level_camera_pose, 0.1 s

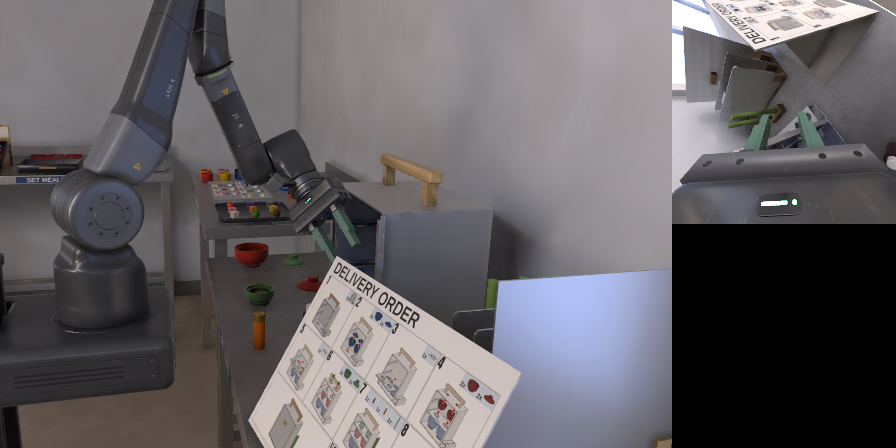R 22 298 1018, 49 68 -54, -68 69 25, 40. Base. Camera 1306, 1 24 97, 100 -3 0
R505575505549568446432569525040 B500500500

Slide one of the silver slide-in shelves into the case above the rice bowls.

R506572500543571445447569548040
